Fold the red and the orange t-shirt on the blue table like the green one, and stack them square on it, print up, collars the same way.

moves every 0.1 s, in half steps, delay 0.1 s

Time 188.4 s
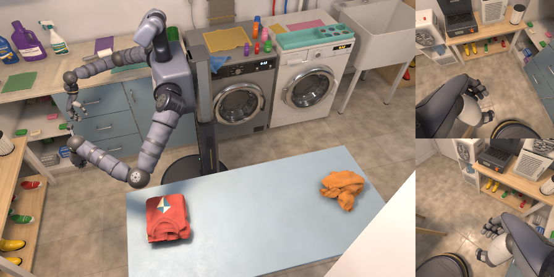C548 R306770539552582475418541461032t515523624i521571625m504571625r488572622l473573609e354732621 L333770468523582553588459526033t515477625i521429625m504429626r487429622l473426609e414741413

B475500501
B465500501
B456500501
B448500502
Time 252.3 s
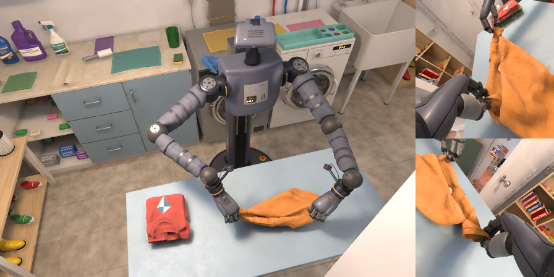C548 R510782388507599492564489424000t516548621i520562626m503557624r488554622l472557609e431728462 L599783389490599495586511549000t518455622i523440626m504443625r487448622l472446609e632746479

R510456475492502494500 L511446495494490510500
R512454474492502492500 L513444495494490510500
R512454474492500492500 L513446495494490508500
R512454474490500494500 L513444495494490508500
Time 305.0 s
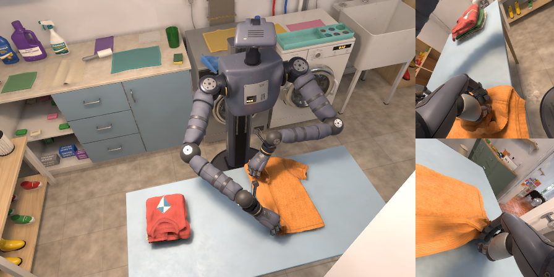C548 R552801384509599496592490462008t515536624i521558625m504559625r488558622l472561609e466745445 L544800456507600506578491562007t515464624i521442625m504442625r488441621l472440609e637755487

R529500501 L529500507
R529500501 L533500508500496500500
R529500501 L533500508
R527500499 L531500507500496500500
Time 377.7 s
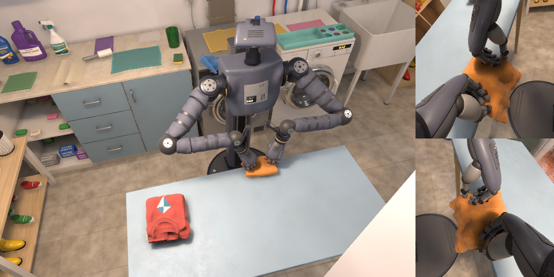C548 R534802472486594532580529448006t515536624i521558625m504556624r488558621l472561610e441745459 L564802479499594534549471582006t515464624i521442626m504444624r488442621l472440610e655758505

R502502491495502497500 L504502491494498501500
R501502489495502497500 L504502491494498501500i500499500r499499500
R501502489495502497500m500504502 L503502489494498500500m500496502r499498500
R501504487495502497500m500505502 L503502489496498499500m499495502
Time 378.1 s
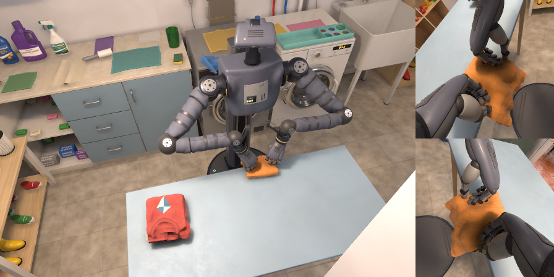C548 R535802471489595528580525446005t515536624i521556625m504556625r488558621l472561610e440745460 L564802477497595530549475584006t515464624i521443625m504444624r487442621l472440610e655758506

R503504487495502497500i500502501 L501502489496498501500r500499500
R502504485495502497500 L503504487494498501500m499495502r501500500
R502504485495504497500i500503501m500505502 L503504487494498500500m500495502
R504504483495504497500i500504500 L503504487494498500500i501498500
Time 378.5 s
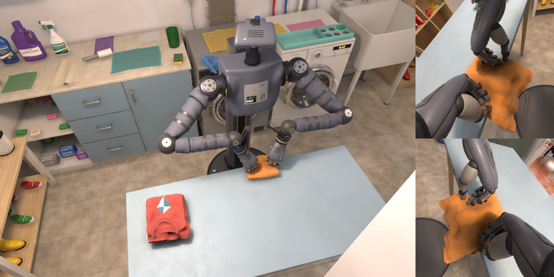C548 R535802468492596525580521444005t515536624i521556626m504557625r488558621l472561610e439745460 L565802475497596526548478585006t515464624i521443625m504443624r488441621l472440610e656758506

R504504483495502497500m500505502 L503504487494498501500
R504504483495502497500 L505502486494496501500m500495502
R504502483495504497500i500504501e500496498 L505502486494496500500i500497501m500495503
R504502483495504497500m499505502 L503504487494498500500m500495503
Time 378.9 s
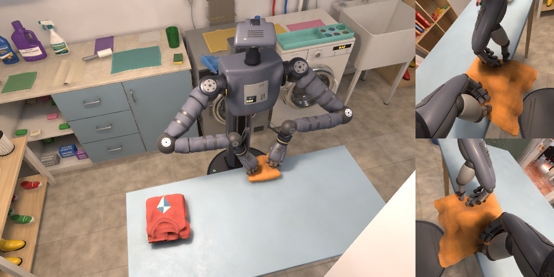C548 R536802465495597522579517441006t515536624i521557625m504557625r488558622l472561610e439745461 L565802472496597522546483587007t515464624i522442625m504442625r488441621l472440610e656758507

R502504483496504499500 L503504487494498501500
R502504483496504499500i501503501 L503504487496496501500m499495502
R504504483495502497500m500504501 L503504487496496499500e502496500
R504504483495502497500 L503504487494496500500i499498501
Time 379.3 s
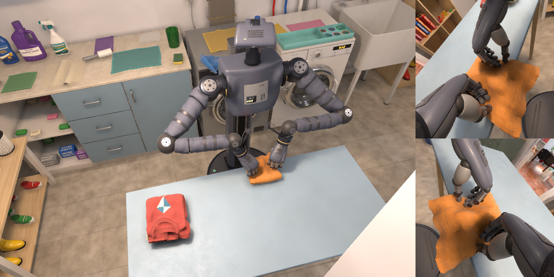C548 R537802461497598518578514439007t515536624i521559625m504559626r488559622l472561610e439745460 L566802470495598518544486589007t515464624i521442625m504442625r488441621l472440610e656759508

R502504485495504497500i500502501 L505504486494496501500
R502504485495504497500 L505504488496496501500i499499501
R502504485496504499500 L505504488496496499500i500499501
R502504483496504499500m500502501 L503504487496496499500
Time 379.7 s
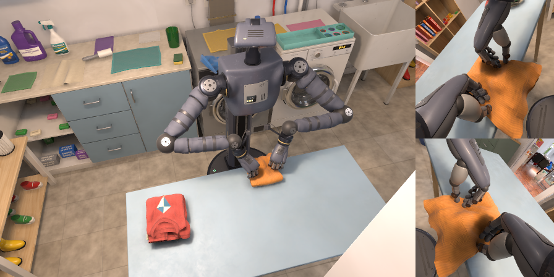C548 R538802458499599514577510437008t515536624i521558626m504560625r488559622l472561610e438745461 L566802468494599514542490590008t515464624i520441626m504441626r488441621l472440610e657758508

R504504483495504497500t501499500 L503504487496496501500m500497501
R504504483495504497500 L503504487496496501500
R502504485498504499500m499501501 L503504487494496500500
R502504485498504499500 L503504487496496499500
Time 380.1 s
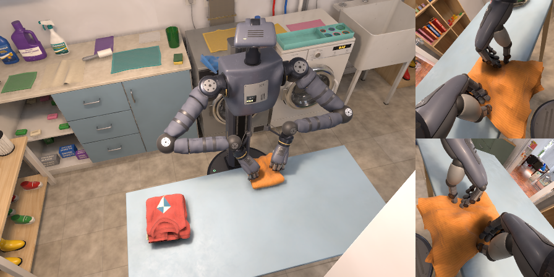C548 R538802455501599511575506434008t515535624i521558626m504559625r488559622l472561610e438746461 L567802465493599510539493592007t515464624i521442626m504441625r488441621l472440610e657759509

R504504484495506497500 L503504489496496501500i501499500
R504504484i499502500m500501501 L503504489496496501500t500501501
hold
L501504496
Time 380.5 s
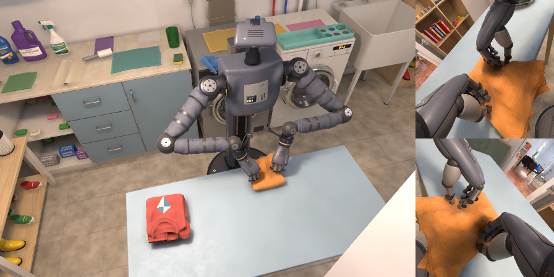C548 R539802452503600509573504432008t515535624i521558625m504558625r488559622l472561610e439746462 L567802463493600506536497593008t515464625i521442626m504441625r488441621l472440610e657759509

Ri500502501 Lm500498501
Rt500501501m500502501 Li500498500
hold
R500502498500502500500t500501500i501502501 Li499498500
Lt500500499
R500504498500500500500
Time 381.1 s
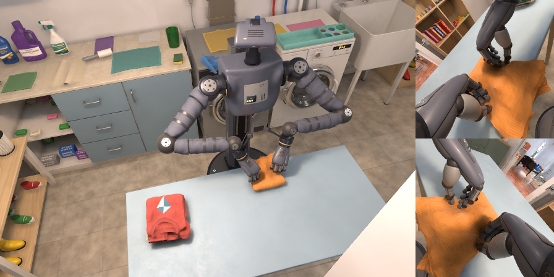C548 R539802452503600509573503431007t515536625i521558626m504558626r488559622l472561610e439746462 L568802463493600506536497593008t515464625i521442625m504442625r488441621l472440610e657759509

hold
Ri500502500m500501500 Lm500498501
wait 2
R500504502 L500502502
R500504506 L499502504m500499501
R500502508 L498504507
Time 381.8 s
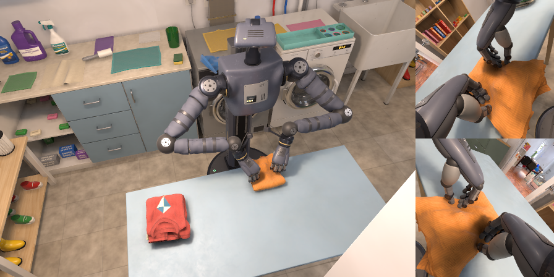C548 R539802452504600509573503432007t515536625i521558625m504558625r488559622l472561610e438746462 L568802463493600506536497593008t515464624i521441625m504441625r488441621l472440610e657759509

R498502509 L498504507t500501501i501500501
R498504509 L498504509
R498504509m501500500 L498504509
R499504511 L498504509i500501500
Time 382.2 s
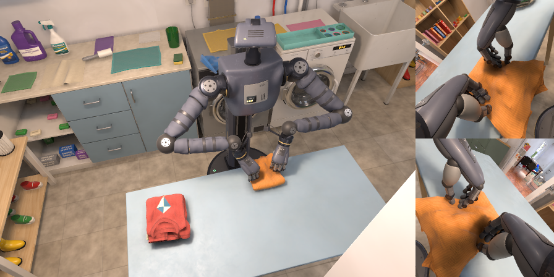C548 R539802454504600508573503432008t515536624i521559625m504559625r488559622l472561610e438747462 L567802464493600506536497593008t515464624i521441626m504441626r488441621l472440610e657760510

R499504511t500499499i500500501 L498504509
R499502511i500499500 L499504511
R499502511 L499504511i500500499
R499504511m499500501 L498504509m500500501
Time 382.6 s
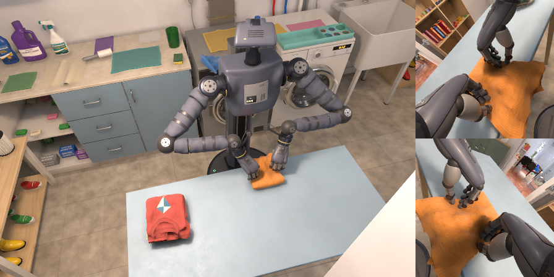C548 R538802455504600508573503431007t515536623i521559626m505559625r488559622l472561610e438747463 L567802465493600506536497593008t515464625i521442626m504441626r488441621l472440610e657760510

R498504509t500501500i500497499m499500500r500494500l501494500 L498504509
Rt501505499i500495499m499499499 L498504507m499500500
Rt501507498i500494498m500498499
Lm500499500
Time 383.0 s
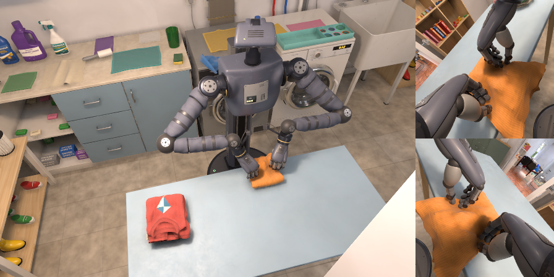C548 R538802456504600509573503432001t516539623i521555625m504557624r488553622l473555610e437747463 L567802466493600506536497593007t515464625i521442625m503442626r488441621l472440610e656761511

Rt500503499 Lt501501500
Rt500502500
Rt500501500i499499500
Rr500499500l500499500
R500500502t500499500i500499500 L499502502
R499490502e500486498 L499492502e501488498
R500474500t500498501i500500501e500468498 L499476502i499500501m500499500e501470498
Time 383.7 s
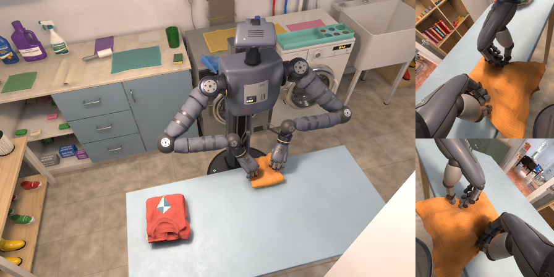C548 R538801457503600509573504432001t515539623i521554624m504556624r488552622l473554610e437746463 L567801467493600506536497593008t515465624i521442625m504442626r488441621l472440610e656760510

R500458500t500498501m500501501e500456498 L500458502e500458500
R500450500t500498501i500501500l500499500e500454498 L500448500t499500500m500500499e500454498
R500448500t500498501i500504500m500501501r500507500l500506500e500456498 L500450500i500501500m500501500e499456496
R500456500t500498501m500501500l499507500e500460500 L500456500e500458498
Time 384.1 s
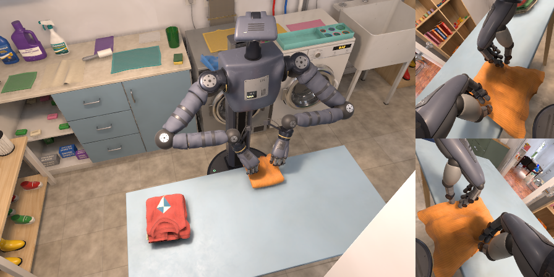C548 R538793457503600509573504432003t515537624i521554625m504557625r488552621l473554610e437739463 L567792467493600507536496593008t515465625i520442626m504441625r488441621l472440610e657753510

R500470500l500505499e500464502 L500470500t500499500e499464504
Rl500502500e500480502 Le499478504
Rl500501500
hold
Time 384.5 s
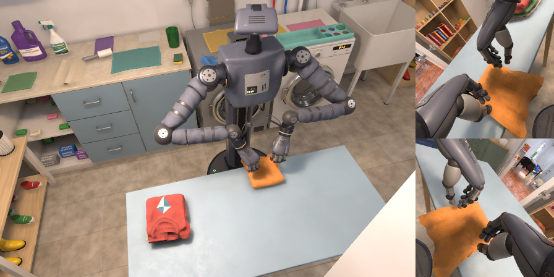C548 R538787457503600509573504432007t515536625i521558625m504558625r488559622l472560609e437732463 L567788467493600507536496593007t515464625i520443626m504442626r488441621l472440610e657746511

hold
hold
hold
hold
hold
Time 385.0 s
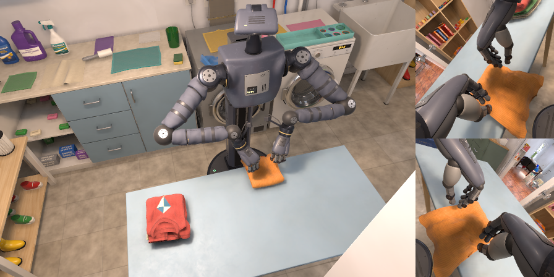C548 R538787457503600509573504432007t515535625i521558625m504558625r488559622l472561609e438732463 L567787467493600507536496593007t515464625i520443626m504442626r488441621l472440610e657746510

hold
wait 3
B497500500
B487500500
B471500500
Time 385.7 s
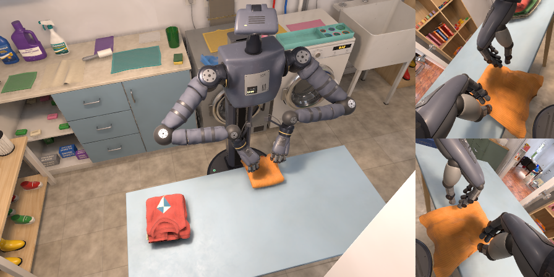C548 R538788457503600509573504432007t515535625i521558625m504558625r488559622l472561609e437732463 L566788467493600507536496593007t515464625i520443626m504442626r488441621l472440610e657746511

B457500500
B449500500
B449500500
B456500500
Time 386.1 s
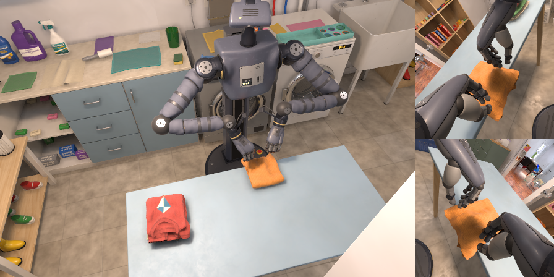C548 R533787476503600509573503432007t515535625i521558625m504558625r488559622l472561609e433732479 L561787486493600506536497593007t515464625i520443626m504442626r488441621l472440610e652746527

B470500500
B486500500
hold
hold
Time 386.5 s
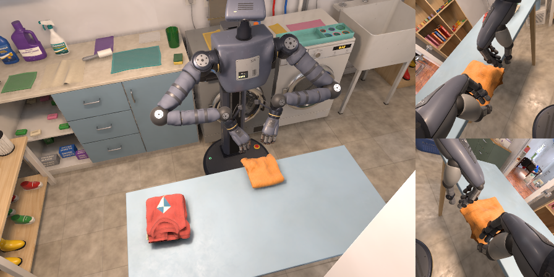C548 R530787487504600508573503432007t515535625i521558625m504558625r488559622l472561609e430732492 L559787497493600506536497593007t515464625i520443626m504442626r488441621l472440610e649746540

hold
hold
hold
hold
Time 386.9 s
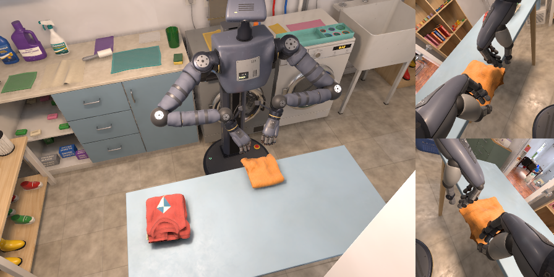C548 R530787486503600509573504432007t515535625i521558625m504558625r488559622l472561609e430732492 L559787496493600507536496593007t515464625i520443626m504442626r488441621l472440610e649746540

hold
R497506505495500495500t500498500i500502500m500502500r500502500l500503500 L503506505494500501500t500503500i501497500m500497500r500498500l500497500
R491510515489500490500t500496500i500504500m500504500r500504500l500504500 L505508513487500505500r500497500l500496500
R488510519489502488500t500495500i500505500m500505500r500505500l500505500 L505510519483498506500t500505500i500495500m500495500r500496500l500495500
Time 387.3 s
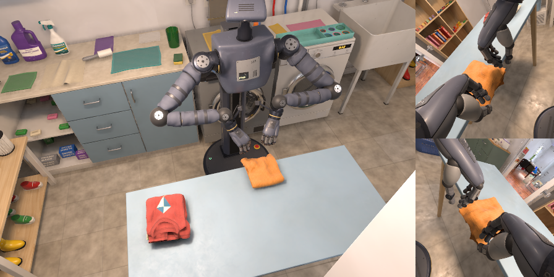C548 R530788486506600506573500431009t515535625i521559625m504559625r488560622l472562609e429733493 L559788497492600504536499593009t515465625i521441626m504441625r488440621l472438610e649746541

R492508518488502486500t500497500i500503500m500503500r500503500l500503500 L505510519483498506500t500503500m500497500l500497500
R494510516486500487500t500495500i500504500m500504500r500504500l500504500 L506512515483498506500t500505500i500495500m500495500r500495500l500496500
R492512517486500487500t500497500 L505512513483498504500t500503500i500497500m500498500r500497500l500498500
R491512515486502487500t500495500i500505500m500505500r500505500l500505500 L504512516483498504500t500506500i500495500m500495500r500495500l500495500
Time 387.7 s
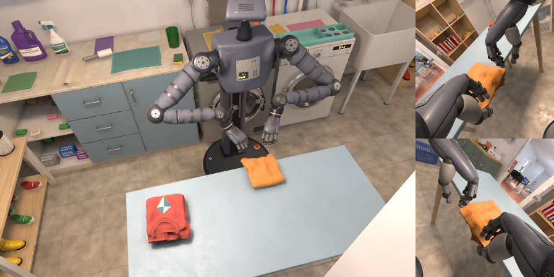C548 R529790490515599497572487432020t515529625i521564625m504564625r488565622l472567609e424735500 L560790500487599491535513593020t515470625i521436626m504436625r488435621l472433610e652748551

R491512515486502487500t500497500i500503500m500503500r500503500l500503500 L504510516481498507500t500503500i500497500m500498500r500498500l500497500
R493512514486502487500t500494500i500505500m500505500r500505500l500505500 L502510514481498507500t500506500i500494500m500494500r500495500l500494500
R495512514486502487500t500497500i500503500m500503500r500503500l500503500 L503512512481498505500t500502500i500498500m500497500r500498500l500498500
R495512512484502487500t500494500i500506500m500506500r500506500l500506500 L502514510481498505500t500506500i500494500m500494500r500494500l500494500
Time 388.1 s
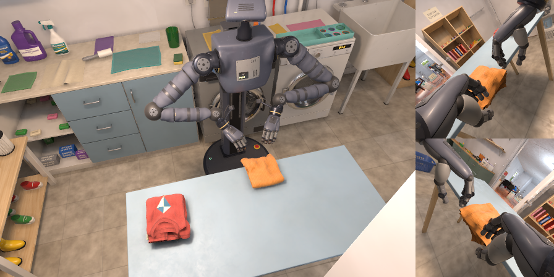C548 R527793493525596487569473433030t515524625i521569625m504569625r488570622l472572609e419737508 L561793502484596477533527591030t515476625i521430626m504431625r488430621l472428610e654751561

R494512510484504487500t500497500i500503500m500503500r500503500l500503500 L501514510481498507500t500503500i500498500m500498500r500497500l500498500
R497512511484504486500t500494500i500506500m500506500r500506500l500506500 L499512511481496507500t500507500i500494500m500494500r500493500l500493500
R497514511484504486500t500497500i500502500m500503500r500502500l500502500 L501512510479496505500t500502500i500498500m500498500r500498500l500498500
R497514511482504486500t500493500i500506500m500506500r500506500l500506500 L500514508479496505500t501507500i500493500m500493500r500494500l501493499e493510537
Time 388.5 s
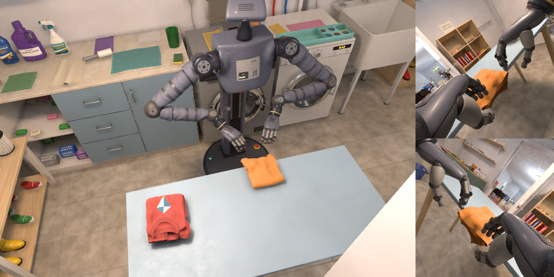C548 R527795495534591475564459435041t515519625i521575625m504575625r488576622l472578609e417740515 L561795504480591463529541586041t514481625i521425626m504425626r488424621l472422610e654753570

R497512511481504484500t500497500i500503500m500502500r500503500l500502500 L500514508477496506500t501502500i500498500m500498500r500498500l501498499e492512535
R497514511481504484500t500493500i500507500m500506500r500507500l500507500 L500514508477494506500t500507500i500493500m500493500r500493500l501495500e489514536
R497514511481506484500t501497500i500503500m500503500r500503500l500503500 L500514508477494506500t500502500i500498500m500498500r500498500l500498500
R497514511480506485500t501493500i500507500m500507500r500507500l501506500e508520516 L498514507477494506500t500508500i500493500m500493500r500493500l500495501
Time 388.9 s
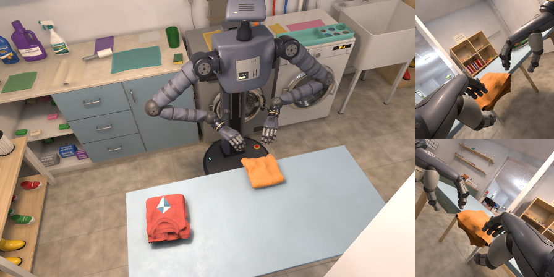C548 R526798497543582462556443439053t514513625i521581625m504581625r488582622l472584610e416744522 L561798505478582448524556579052t515486625i521420626m504420626r488419621l473417609e652756578

R496514509480506487500t500497500i500503500m500503500r500503500l501502500e510522514 L500514506477494506500t500503500i500497500m500497500r500497500l500497500
R498514507480504487500t500493500i500506500m500507500r500506500l501503499 L500514506474494504500t500508500i500493500m500493500r500493500l500496500
R500514506482504486500t500496500i500503500m500504500r500503500l500503499 L500514506476496504500t500504500i500496500m500496500r500496500l500496499
R500514506482504486500t500494500i500506500m500506500r500506500l499506498 L499514504477496506500t500507500i500493500m500493500r500493500l500495499
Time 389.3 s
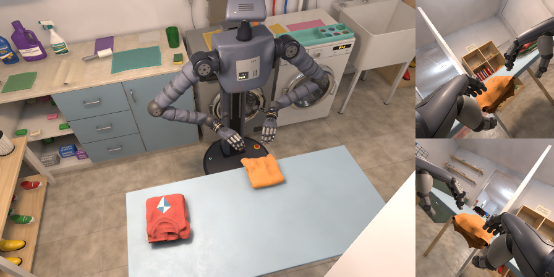C548 R526801498549571450547429447065t515507625i521587626m504587625r487587622l473588609e418748526 L560801506478571433519571568065t515493625i521413626m504413626r488413622l473412609e648759584

R499512504482504486500 L499512502479496505500l500495498
R499512502482504486500t500495500i500505500m500505500r500505500l500504499 L499512502478496503500t500506500i500495500m500495500r500495500l500494498
R498512500484504487500t500495500i500504500m500505500r500504500l500504499 L500512502478496503500t500505500i500495500m500495500r500495500l500494498
R500514502484504487500t500495500i500504500m500505500r500505500l500503499 L500512500481496505500t500504500
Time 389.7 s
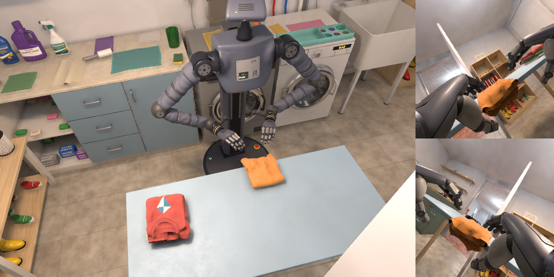C548 R526803499555558439537418456077t515501625i521593626m504593625r487593622l472594607e421753528 L560803506477558422514582556078t515500625i521407626m504407626r488407622l472405607e644763585

R500514502484504487500t500495500i500505500m500505500r500505500l500504498 L500512500481496505500t500504500i500496500m500495500r500495500l500497498
R502512501484504487500 L500512498480496503500
R502512500485504489500t500496500i500504500m500504500r500504500l500504498 L500512498480498503500t500504500i500496500m500496500r500496500l500497498
R501512498485504489500 L500512498483498504500
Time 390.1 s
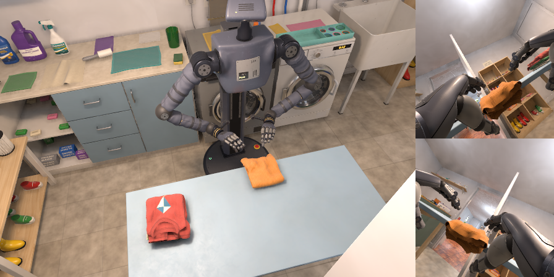C548 R526805498558545432528411465088t515495625i521599626m504598625r487599622l472597606e426759530 L560805506478545413510589544088t515505625i521402626m504402626r488401622l472402605e640766584

R501512496485502489500t500497500i500503500m500504500r500504500l500505498 L499512496483496504500t500504499i500497499m500496499r500496500l500497499
R503512495485502489500 L499512494482496503500
R503512495485502489500t500497499i500503499m500503500r500503500l500503498 L499512494482498503500t500503499i500497499m500496500r500497500l500498499
R503512495485504489500 L500512494482498503500r500498500
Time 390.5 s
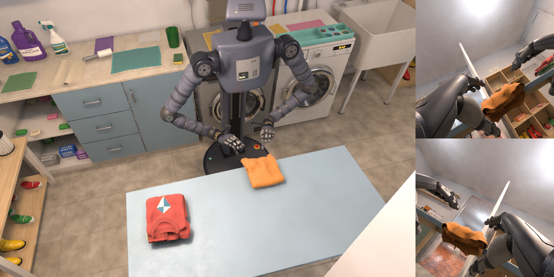C548 R526807498560532426520405475095t515492624i521603625m504603625r487603622l472602604e431764531 L560807505479532408507595531096t515509624i521398625m504397625r488397622l472398604e635770581

R502510493487504491500 L500512494484498504500
R503506495492502494500l500499501 L499506496490498502500
hold
Rl499500500
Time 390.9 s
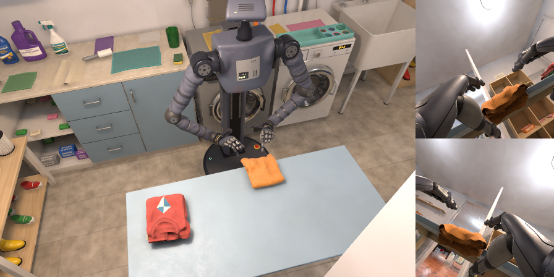C548 R527808496560522423513403482096t515490624i521601626m504604626r487604622l472602603e437768531 L560808504479522405505597522096t515510623i521396625m503395625r487395622l472397603e630773579

Rl500501499
Rt500499500r500501500 L502502500l500499500
R504506491498500499500 L501508489496500501500
R506512482493500496500m500501500 L503512481492500502500i500499500
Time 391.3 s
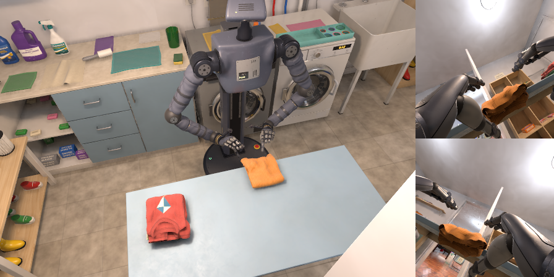C548 R527809496560522423513403482096t515489623i521601626m504604626r487605622l473600605e437768531 L560809504480522405505597522096t515510623i521396625m503395625r487395622l472396603e630773579

R508516475493500496500 L502514475492500502500
R508514475495500495500l499504498 L504514474492500502500t500501500r500499500
R509512477495500495500 L504512474492500502500
R507512478495500495500 L504512476494500501500
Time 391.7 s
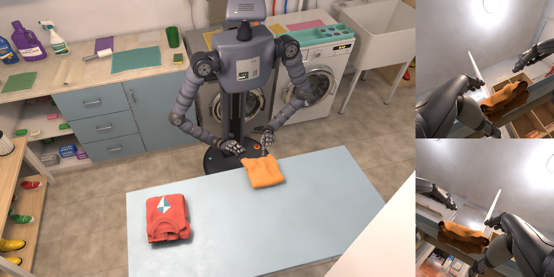C548 R529812491561515422509401488096t515489623i521601626m504605626r487605622l472603603e443771529 L561812498479515403503599515096t514511623i521396625m503395625r487394622l472396603e625776573

R506510476495500497500 L502510477494500501500
R506508476495500497500 L502510477496500501500
R507506478 L504506476496500501500
R507504478498500499500 L506504476
